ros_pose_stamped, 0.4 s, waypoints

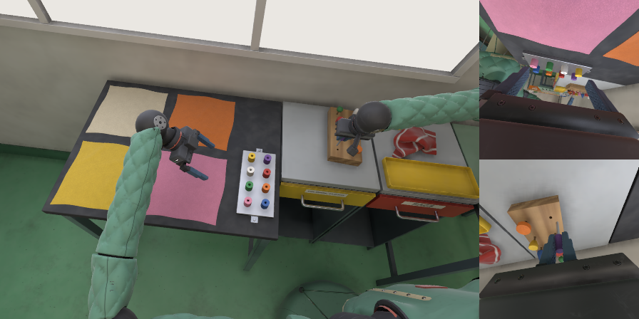R 655 34 968, 33 -10 -94, 30 95 0, 13. L 631 516 964, -22 -67 -70, 95 -31 0, 110. Base. Camera 196 549 1709, 49 -16 -86, -19 -98 7
right_pose: {position: {x: 0.6546, y: 0.0344, z: 0.9679}, orientation: {x: 0.151, y: 0.973, z: -0.026, w: 0.173}}
right_gripper: {position: 0.0130}
left_pose: {position: {x: 0.6311, y: 0.5159, z: 0.9636}, orientation: {x: 0.747, y: 0.542, z: -0.312, w: 0.225}}
left_gripper: {position: 0.1100}
base: {forward: 0.0000, left: 0.0000, turn_left: 0.000}

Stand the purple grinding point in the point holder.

right_pose: {position: {x: 0.6543, y: 0.1846, z: 0.9731}, orientation: {x: 0.152, y: 0.973, z: -0.025, w: 0.171}}
right_gripper: {position: 0.0091}
left_pose: {position: {x: 0.6315, y: 0.5165, z: 0.9629}, orientation: {x: 0.747, y: 0.542, z: -0.312, w: 0.225}}
